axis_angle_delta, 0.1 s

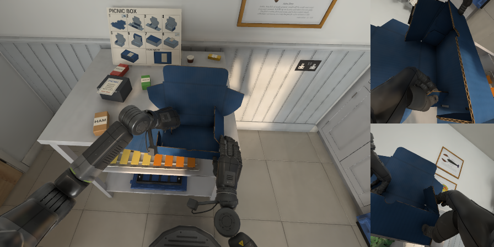R 382 -99 924, 86 8 -50, 51 -22 83, 70, tips 19 22 124, 20 107 123, 4 107 125, -12 107 121, -28 104 102. L 504 85 909, 43 10 -90, -40 91 -9, 0, tips 14 -39 124, 22 -52 125, 4 -53 126, -12 -53 122, -29 -45 107. Base. Head 3 51. Camera 63 2 1476, 63 3 -78, 5 -100 0

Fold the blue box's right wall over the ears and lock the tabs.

right position: 0.2 0.1 -0.1; rotation: -0.86 0.18 0.48 0.4; gripper: 6.8; thumb: 0.2 0.0 0.0; index: 0.2 -0.3 0.1; middle: 0.0 0.0 0.0; ring: 0.0 -0.1 0.0; little: 0.0 0.0 0.0
left position: -0.2 0.2 -1.1; rotation: -0.11 0.99 0.04 2.1; thumb: 0.4 -2.0 -0.8; index: -0.1 0.9 -0.4; middle: 0.1 0.7 -0.4; ring: 0.0 0.3 -0.1; little: 0.2 -0.4 0.3
base: 0.0 0.0 0.0
